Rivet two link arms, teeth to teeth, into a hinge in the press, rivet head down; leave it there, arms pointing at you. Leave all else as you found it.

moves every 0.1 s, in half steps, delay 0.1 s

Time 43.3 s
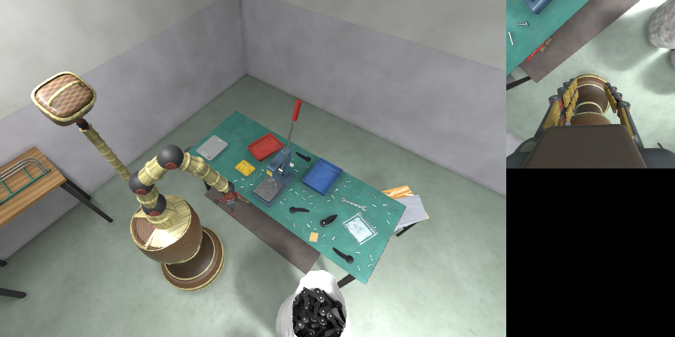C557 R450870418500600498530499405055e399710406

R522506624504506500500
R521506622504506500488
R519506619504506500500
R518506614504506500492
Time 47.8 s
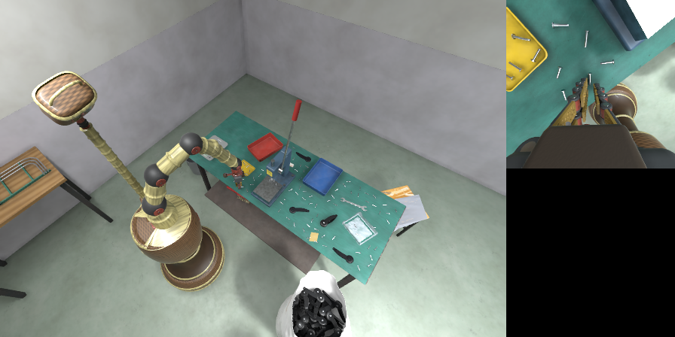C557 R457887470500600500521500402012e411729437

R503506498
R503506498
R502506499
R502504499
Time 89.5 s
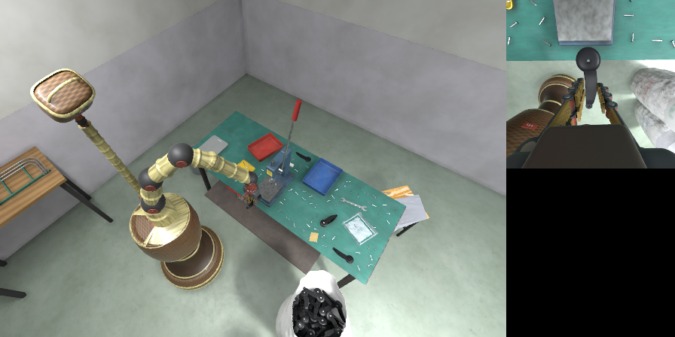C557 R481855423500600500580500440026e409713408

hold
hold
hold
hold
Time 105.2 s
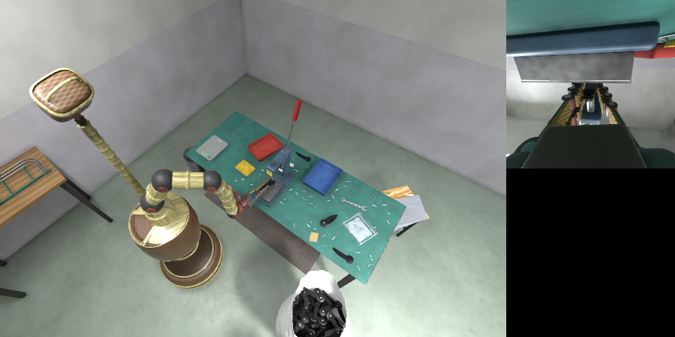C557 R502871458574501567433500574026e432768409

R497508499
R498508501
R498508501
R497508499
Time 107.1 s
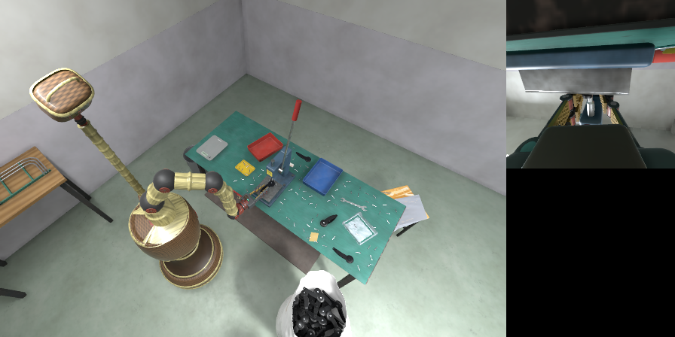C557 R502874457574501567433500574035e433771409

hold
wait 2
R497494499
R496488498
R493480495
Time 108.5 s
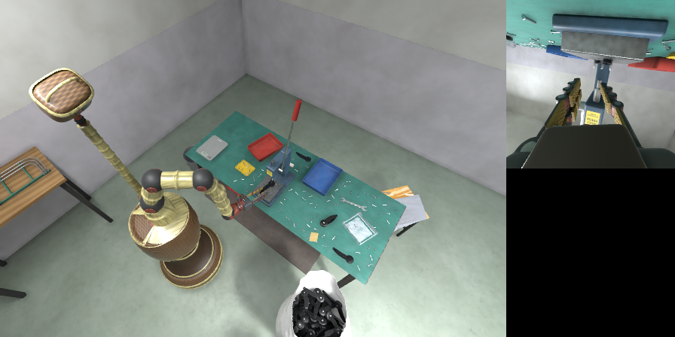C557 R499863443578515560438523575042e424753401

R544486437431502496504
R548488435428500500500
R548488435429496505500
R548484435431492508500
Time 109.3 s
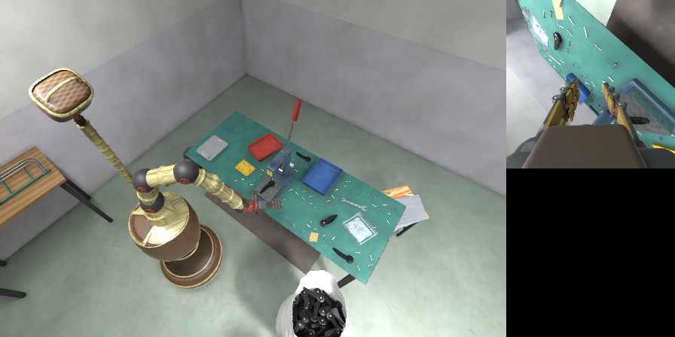C557 R520859416571565528430570515050e412728397

R533494453461482516500
R529496458467484515500
R525496464471486514504
R520496475481488511500
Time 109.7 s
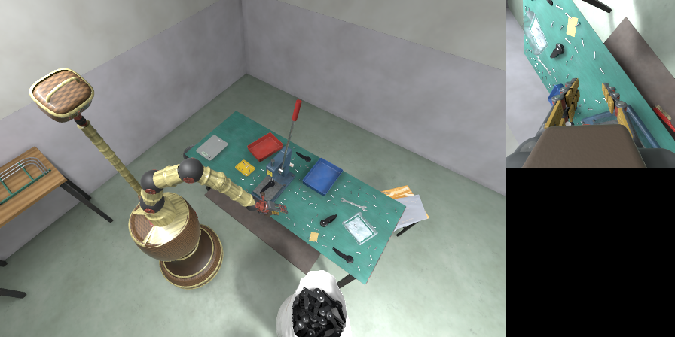C557 R527859405560579516422562486050e418723396

R513498483486490508500
R510496485490492506500
R508496486490492506500
R507498484491492508500
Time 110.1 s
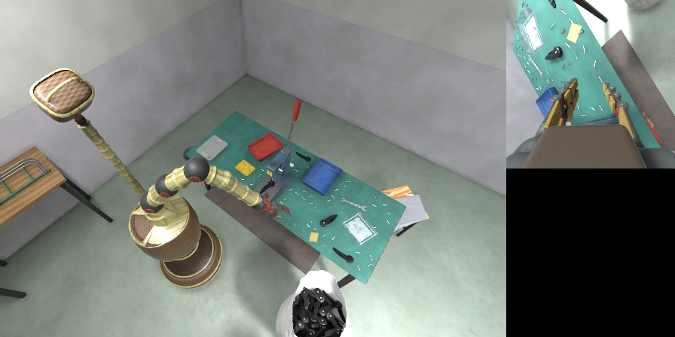C557 R531859401553584512420555475054e425721395

R510500485491492508500
R509500483490492506500
R507500484490492506500
R509498483489490509503
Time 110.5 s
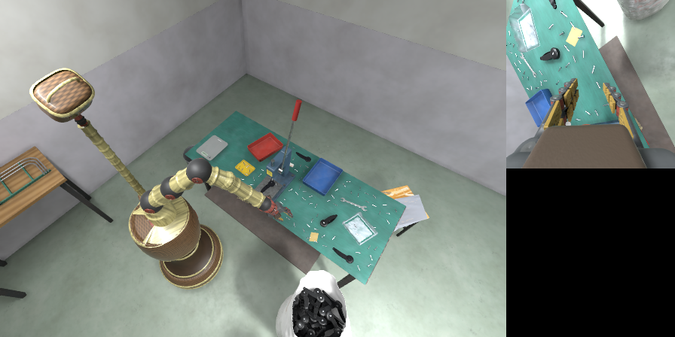C557 R533859398548587509419548466054e428722394

R522500466482480517500
R538504443475466529504
R550506427474458538500
R552504423478456541505
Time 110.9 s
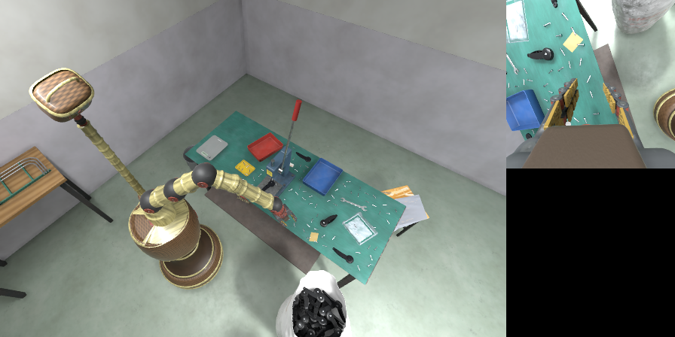C557 R540860389532595504421528445055e433728392

R546502432484458537500
R536500447492464530500
R523498464497472523500
R514496476499482514500
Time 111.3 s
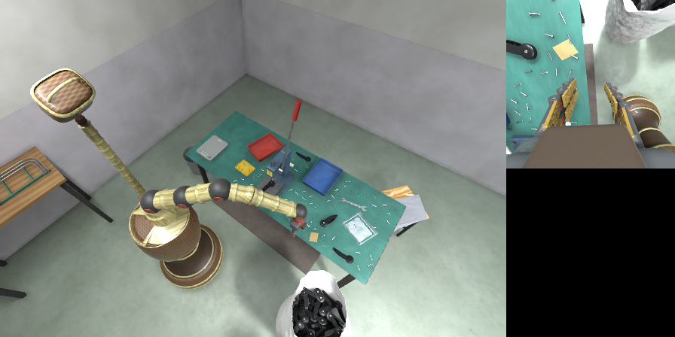C557 R550862375505600500436503423059e447750387

R506498490500490507500
hold
hold
hold
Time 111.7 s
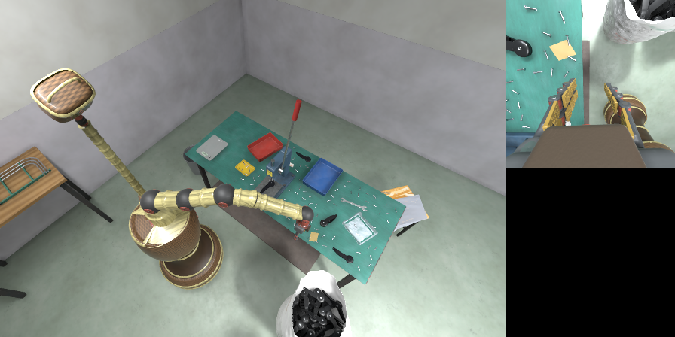C557 R551862373500600500441500419059e451761385

hold
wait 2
B503496500
B509490500
B515484500
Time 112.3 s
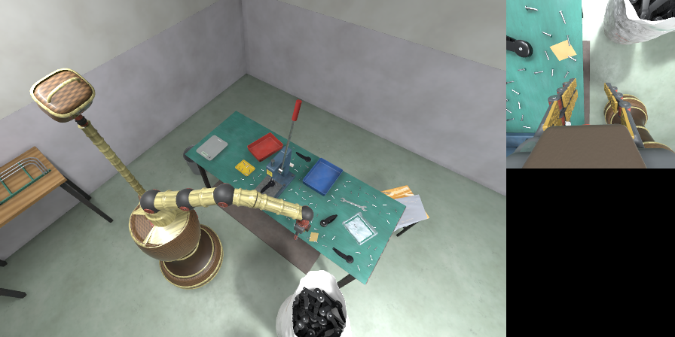C557 R552862373500600500441500419059e452761385

B520479499
B525474499
B530469499
B533465499
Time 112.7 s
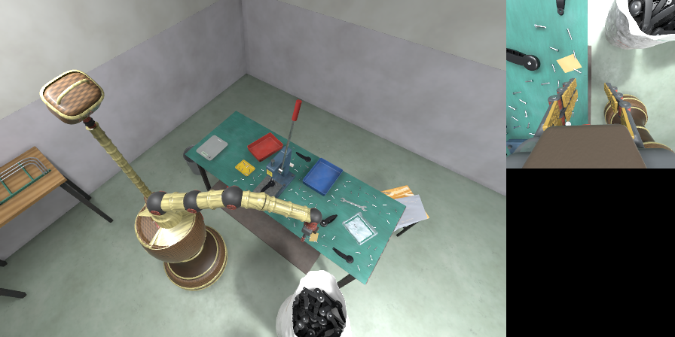C557 R563862369500600500441500419059e464761382

B535462499
B536461498
B537461498
B536462499
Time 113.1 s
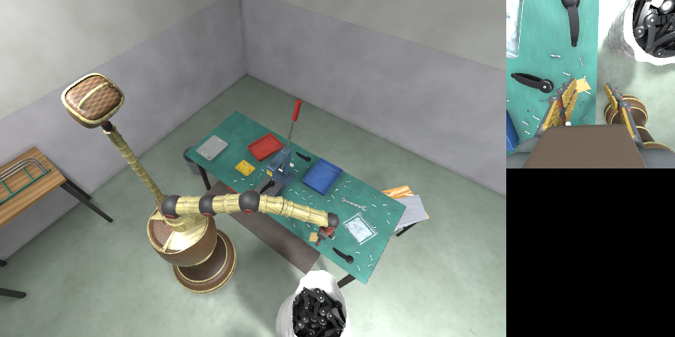C557 R584862363500600500441500419059e484761375

B534463499
B532466499
B528470499
R496494500 B523475499
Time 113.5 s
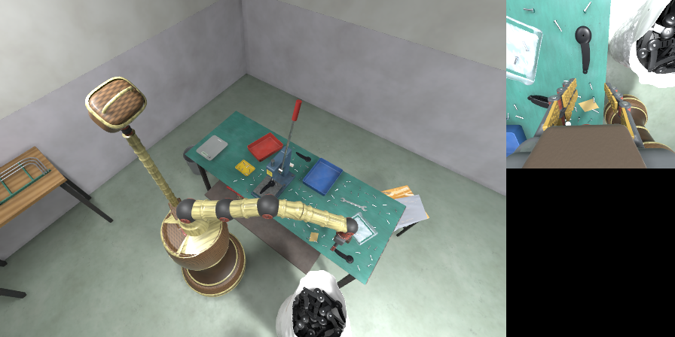C557 R605862356500600500441500420059e504760369

B518481499
B513487500
B507493500
hold
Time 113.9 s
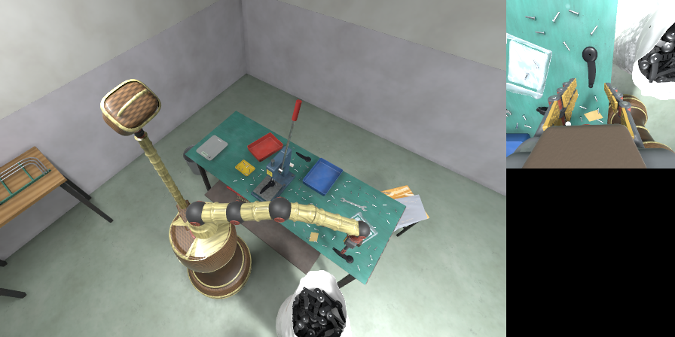C557 R616862353500600500440500420059e515760366

hold
hold
hold
R498500501
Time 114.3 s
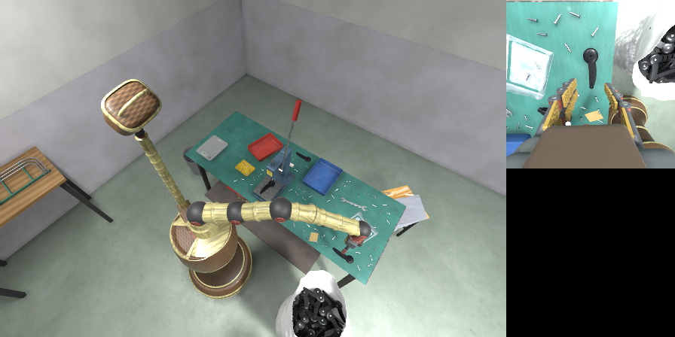C557 R616861352500600500440500420059e517760366

R497506502
R496516505
R495534508500498500500
R497546511
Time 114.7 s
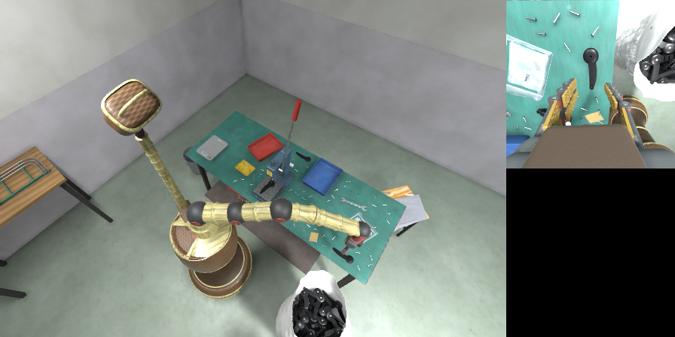C557 R617864353500600500440500420059e517761366

R498542508
R499526505
R497508502
hold
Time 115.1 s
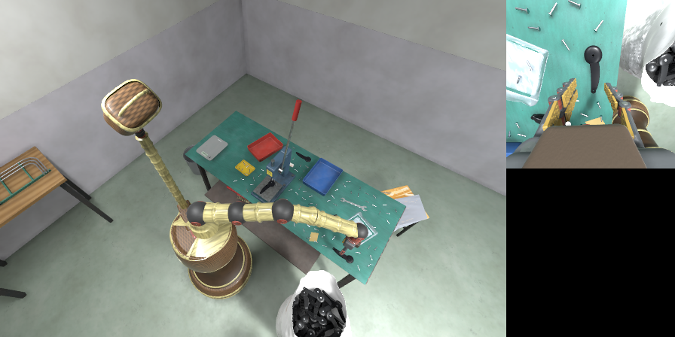C557 R617873354500600500441500419059e519766366

hold
hold
hold
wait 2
R493504500498500497496
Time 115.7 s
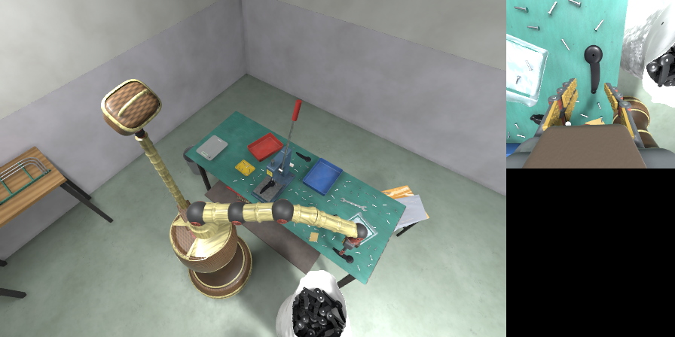C557 R617873354500600500441500419059e519766366

R489516497496500493486
R484530496492502491500
R481540495490504487481
R482544497491502489500
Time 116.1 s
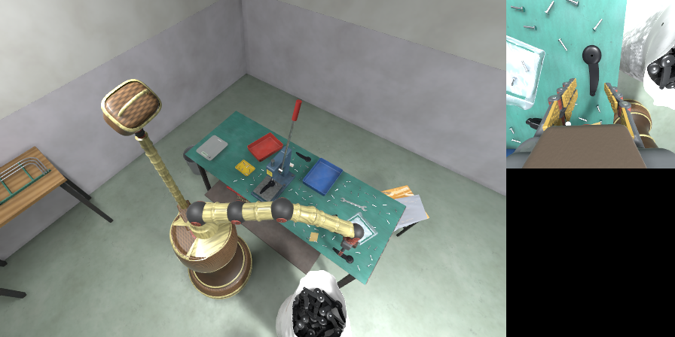C557 R615877354504600497441500420058e518763367

R487538498495502491500
R493526500497502495500
R496514500
R496504500
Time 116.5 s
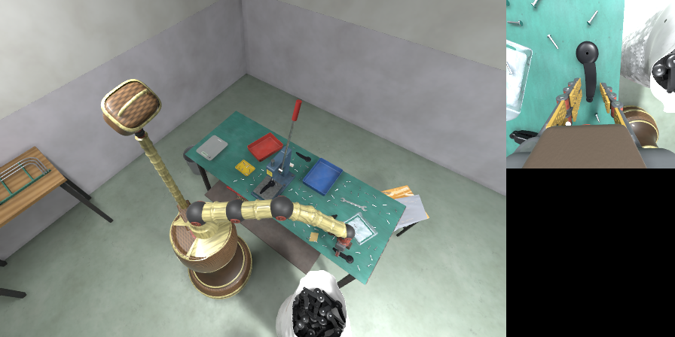C557 R613886353510599492439500421040e517761368

hold
hold
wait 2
R497498499
R497500499
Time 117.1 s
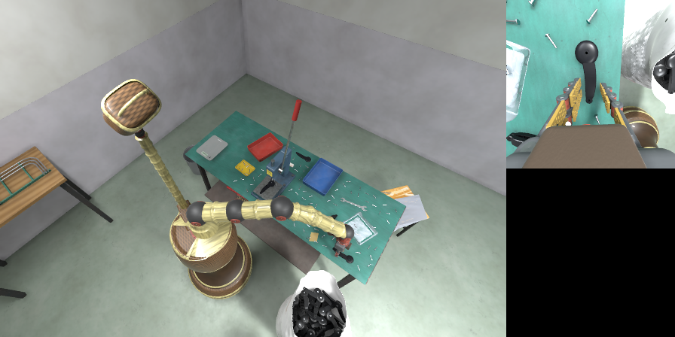C557 R613887353510599492439500421040e517762368

R498502501
R497502502
R496496500
hold
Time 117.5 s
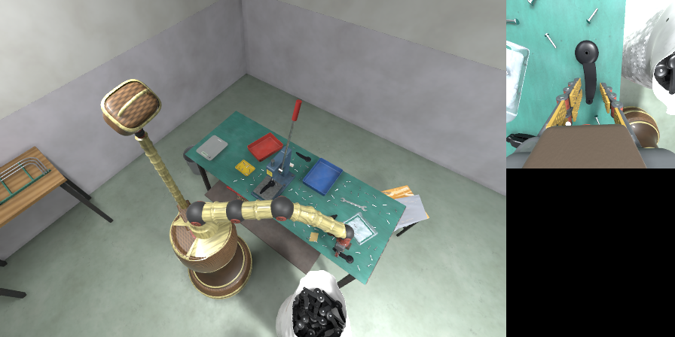C557 R613888353510599492439500421040e518762368

R498496501
R498496501
hold
hold
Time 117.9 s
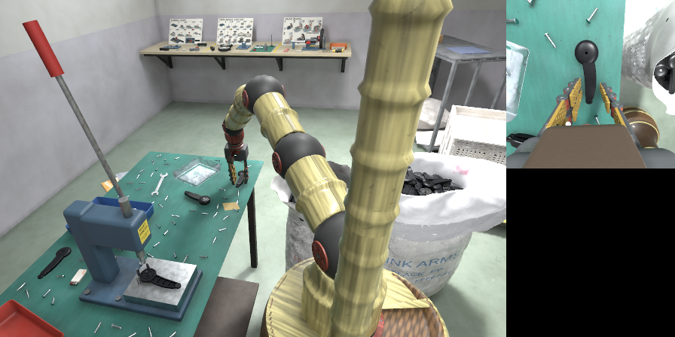C532 R477696548503599512598500480040e505570455

R500496498500500500460
hold
hold
hold
hold
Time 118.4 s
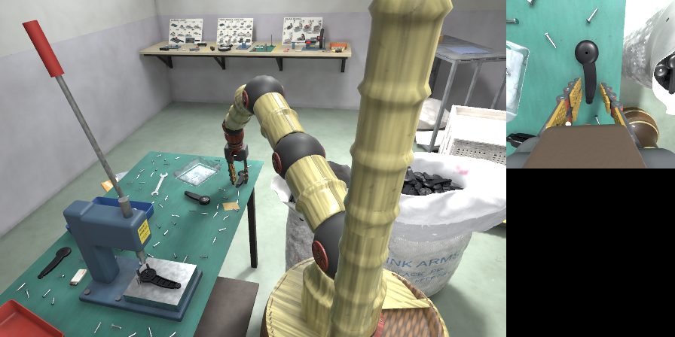C532 R477696548503599512598500480039e505570455

hold
hold
hold
hold
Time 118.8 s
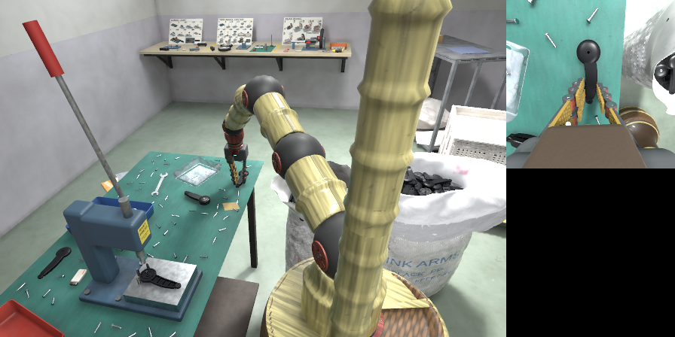C532 R477696548503599512598500480025e505570455

hold
hold
hold
R502488498
R502480496
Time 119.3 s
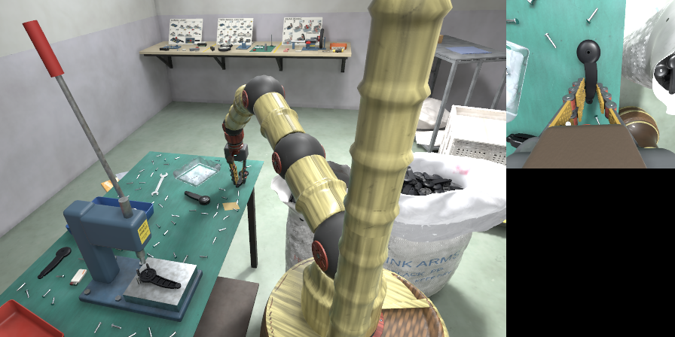C532 R477696548503599512598500480024e505570455

R500468496502498500500
R499460490500496500500
R496450478500490500500
R493442463500484500500
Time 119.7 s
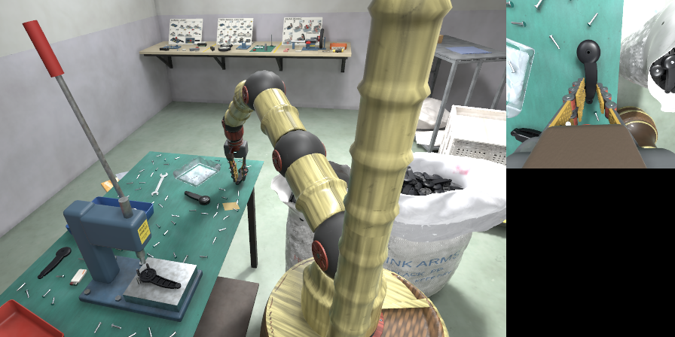C532 R477691547502599513598500481024e505566454

R487440439500474500500
R483442421500464500500
R477444404498456500500
R476448392498450498500
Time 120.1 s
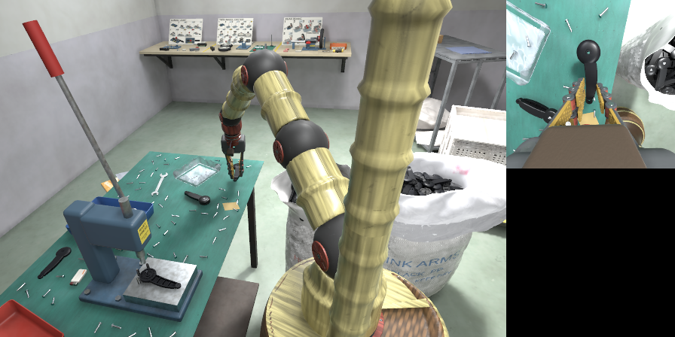C532 R474679536500599514600500500024e506550445

R474452386498446498500
R474456384498446500500
R474462384498446500500
R475468382498446500500
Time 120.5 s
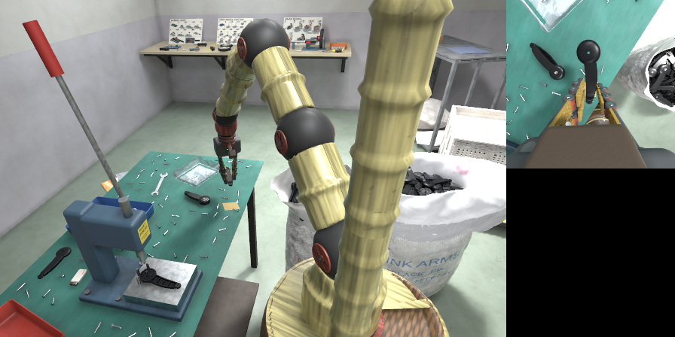C532 R469670512495599513593500537024e506532431

R473476378496446500500
R473480378496446500500
R473484382498448500500
R474488386498450500500
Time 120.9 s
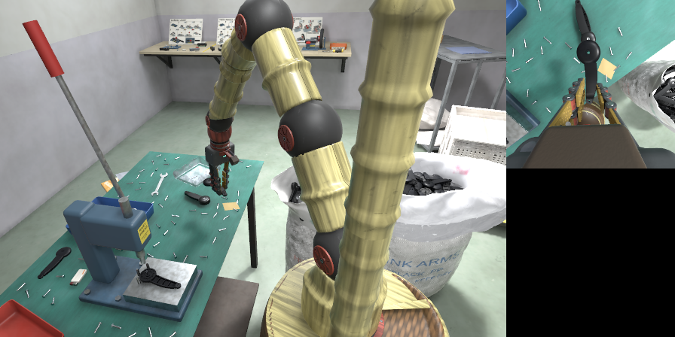C532 R463665487491599510571500570024e506520416

R477490402498456500500
R483492419498464500500
R489492445498476500500
R493494465498484500500
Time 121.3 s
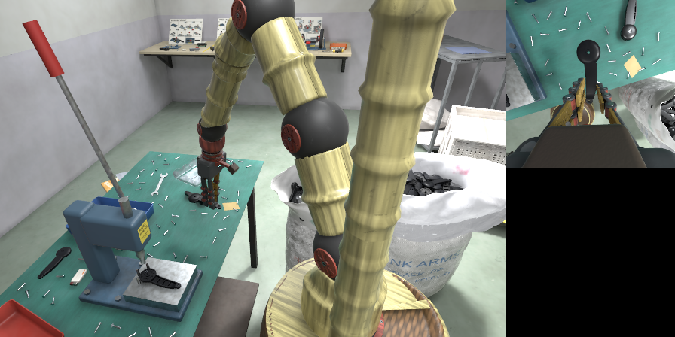C532 R458663466488599507545499589024e506514406

R497496484
R499498494
hold
hold
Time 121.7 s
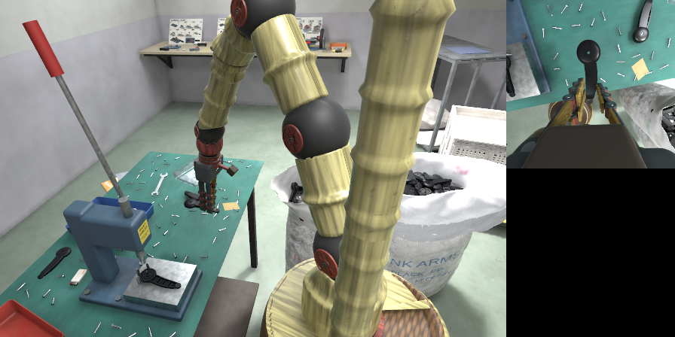C532 R457662461488599505539500592024e506513404

hold
B496504500
B490511500
B482519501
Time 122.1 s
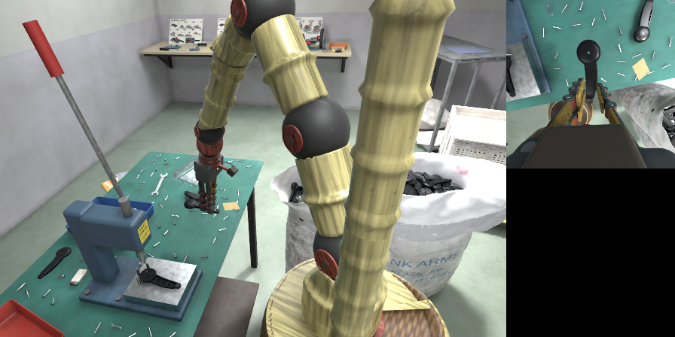C532 R458663461488599505539500592024e506513403

B475527501
B469533501
B465538501
B461541502
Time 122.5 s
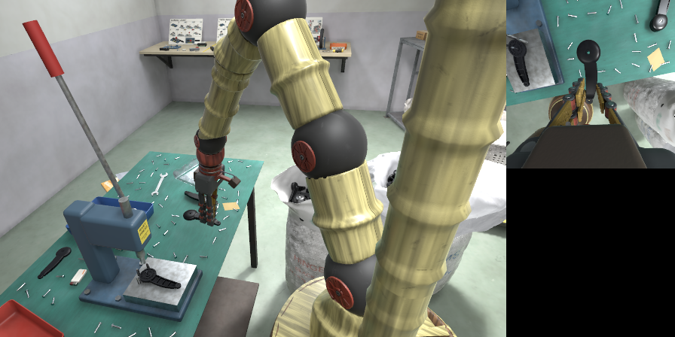C532 R460662443488599505539500592024e508513388

B459544502
B458544502
B459543502
B462541502
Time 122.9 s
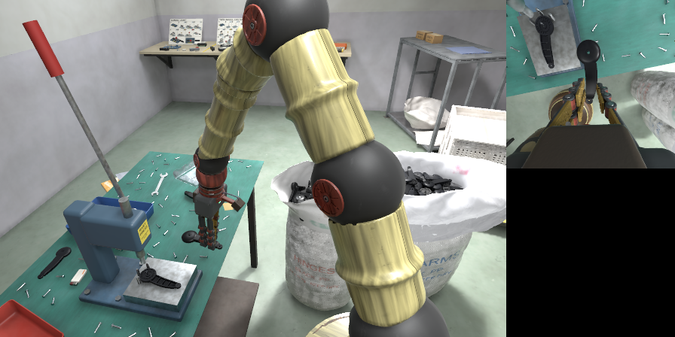C532 R464662418488599505538500592024e512513364

B466537501
B471531501
B477525501
B484517501
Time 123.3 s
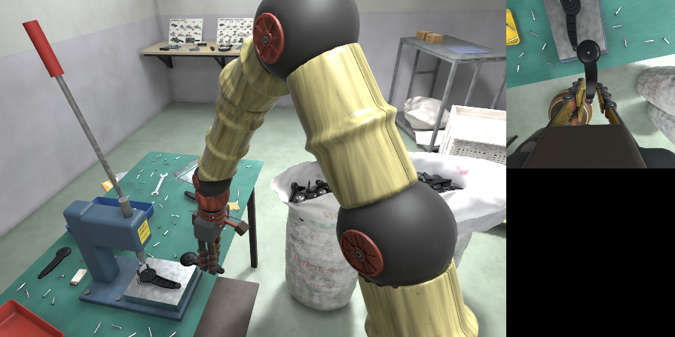C532 R467662397488599505538500593024e516514343

B491509500
hold
hold
hold
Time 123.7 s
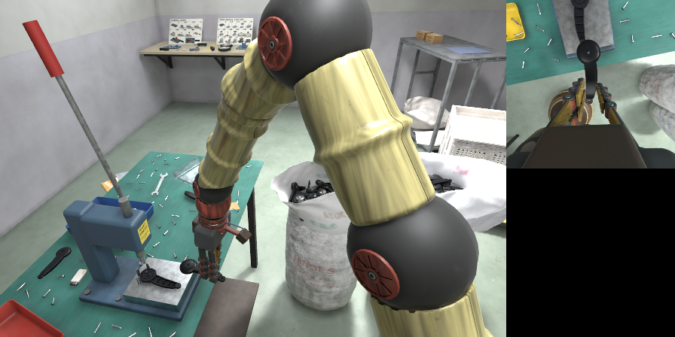C532 R468663393488599505538500593024e517514336

hold
R500496496
R490502499
R476508504
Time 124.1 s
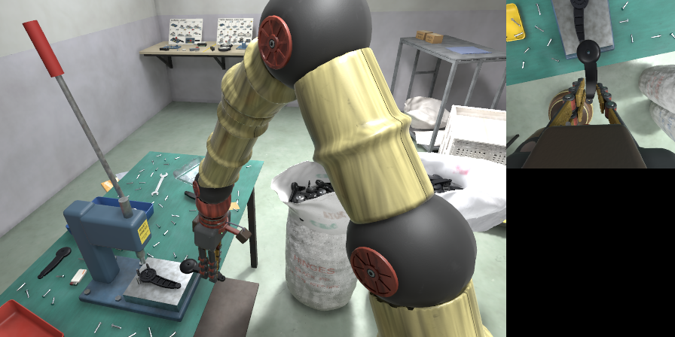C532 R468663393488599505538500593024e517513336

R455518509
R439524511
R431530511
R433528511
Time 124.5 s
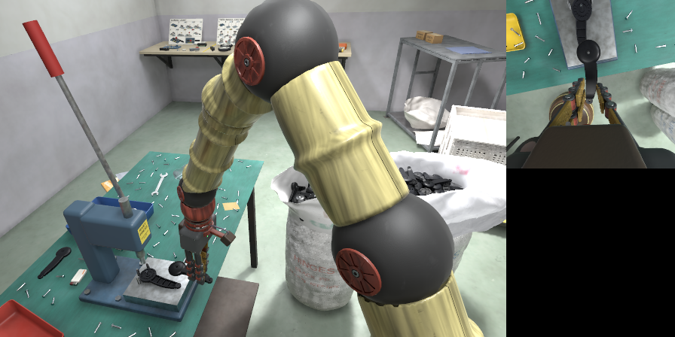C532 R457667396488599505538500593024e510518340

R449524510
R464516507
R478510504
R488504501
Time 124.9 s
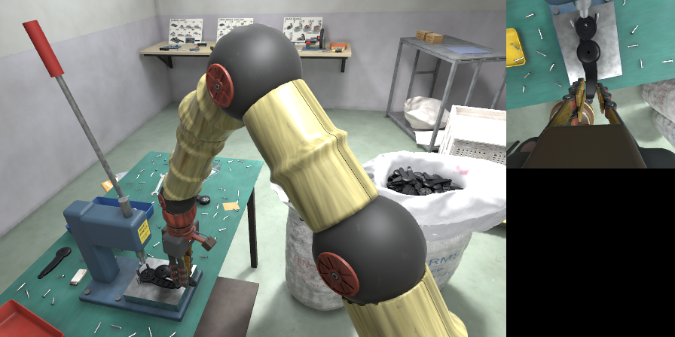C532 R447673398488599505538500593024e502525343

R494500498
hold
hold
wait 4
R498498500
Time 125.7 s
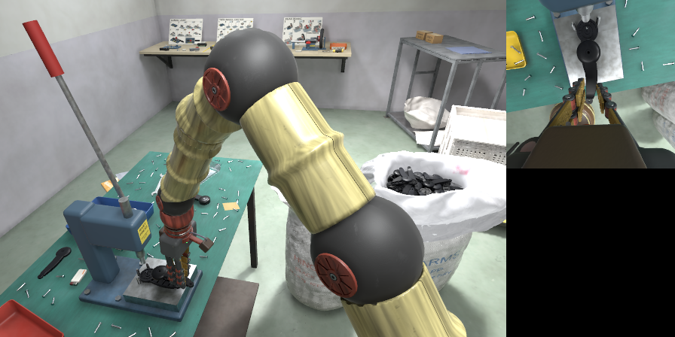C532 R445674398488599505538500593024e501526344

R492500503
R480500506
R473500508
R467500511
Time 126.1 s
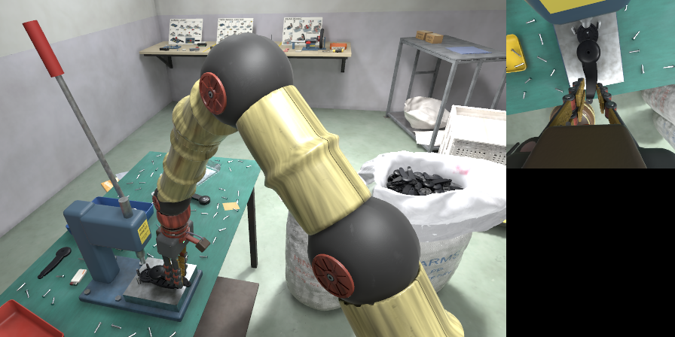C532 R442674399488599505538500593024e500527344

R467500513
R471498512
R479498508
R488498503
